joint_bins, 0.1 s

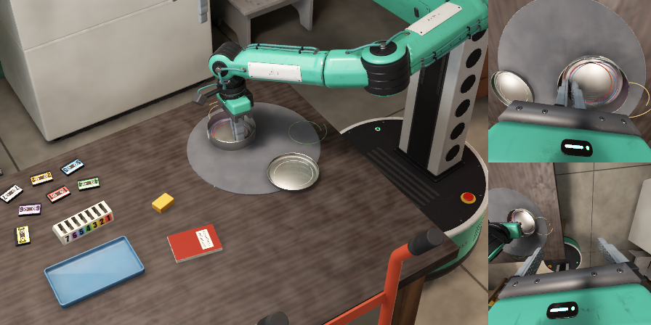R joints 107 39 -94 88 -77 97 -131, 639 -228 257, 0 0 -100, 0 -100 0, 110. L joints 88 7 -101 68 85 -88 48, 677 19 25, 3 21 -98, -22 -95 -21, 8. Torso joints 583. Camera 1527 1211 1393, -42 -57 -71, -80 60 -2

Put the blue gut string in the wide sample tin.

128 128 128 128 128 128 128 255 129 129 129 129 129 128 128 35 128
